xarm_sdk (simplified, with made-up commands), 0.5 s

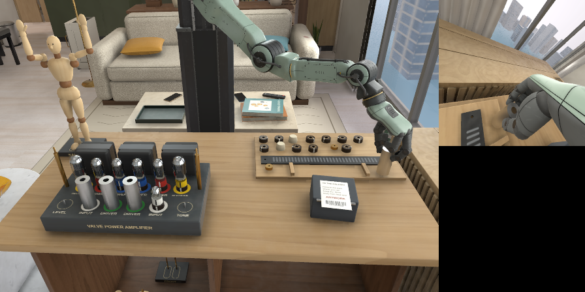R 586 632 97, 0 0 -100, 71 70 0, 29, tips 20 32 148, 31 80 150, 7 80 150, -13 49 74. Base. Camera 1511 185 703, -84 -7 -53, -6 100 -4
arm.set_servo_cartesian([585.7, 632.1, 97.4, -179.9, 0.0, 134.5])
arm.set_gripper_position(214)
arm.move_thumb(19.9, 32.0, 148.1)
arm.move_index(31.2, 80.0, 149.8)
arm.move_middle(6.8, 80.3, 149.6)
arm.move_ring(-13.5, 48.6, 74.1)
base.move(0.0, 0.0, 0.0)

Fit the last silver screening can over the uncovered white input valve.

arm.set_servo_cartesian([614.9, 545.7, 149.7, -179.9, -0.3, 127.8])
arm.set_gripper_position(106)
arm.move_thumb(24.9, 77.1, 128.1)
arm.move_index(27.1, 55.0, 141.5)
arm.move_middle(6.6, 56.4, 139.4)
arm.move_ring(-13.5, 50.4, 68.2)
